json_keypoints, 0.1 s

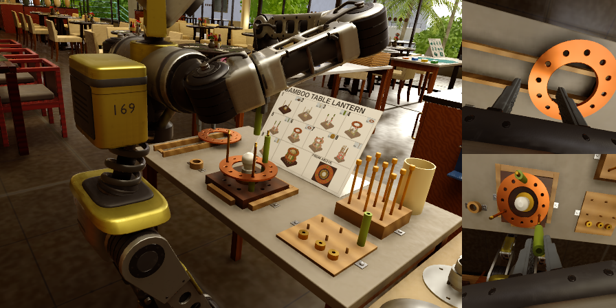R 326 -50 1046, 0 1 -100, 37 -93 0, 17. L 462 400 834, 0 0 -100, 100 3 0, 61. Base. Camera -325 -745 1297, 58 72 -38, 79 -61 7
{"right": {"points": [325.6, -50.9, 1165.6, 319.1, -33.0, 1045.7, 332.7, -67.5, 1045.5]}, "left": {"points": [462.8, 400.2, 953.6, 502.6, 401.3, 833.4, 422.0, 399.3, 833.7]}, "base": [0.0, 0.0, 0.000]}

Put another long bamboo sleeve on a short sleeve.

{"right": {"points": [326.1, -51.2, 1145.2, 322.7, -41.3, 1025.3, 330.0, -59.9, 1025.2]}, "left": {"points": [462.9, 400.3, 953.5, 502.6, 401.4, 833.3, 422.0, 399.2, 833.7]}, "base": [0.1, 0.0, 0.000]}
